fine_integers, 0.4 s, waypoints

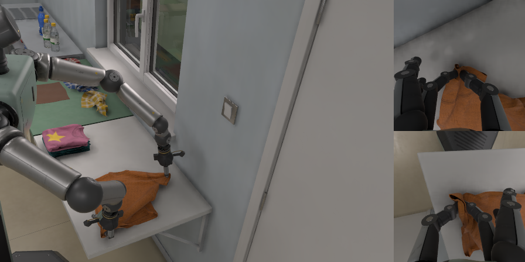R 406 -135 794, -10 24 -97, -39 88 26, 0, tips 0 -4 142, 23 88 141, 0 8 150, -23 78 145. L 682 214 809, 16 7 -98, -4 -100 -7, 0, tips 0 9 145, 23 -79 145, 0 -9 146, -23 -77 145. Base. Camera 467 -1229 2049, 19 81 -55, 98 -14 12
40576,-13453,79427,6344,-29973,-3916,0,0,-373,14225,2303,8765,14094,0,761,14952,-2303,7791,14479,68188,21438,80946,-30614,661,-2497,0,0,904,14491,2303,-7892,14502,0,-866,14636,-2303,-7702,14526,0,0,0

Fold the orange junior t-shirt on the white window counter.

40587,-13453,79426,6350,-29972,-3932,2849,0,-2585,14532,2303,10156,13024,0,2339,14648,-2303,10185,12974,68195,21449,80952,-30616,662,-2501,0,0,-1712,12946,2303,-7941,14474,0,2889,12084,-2303,-7711,14518,0,-12,-5
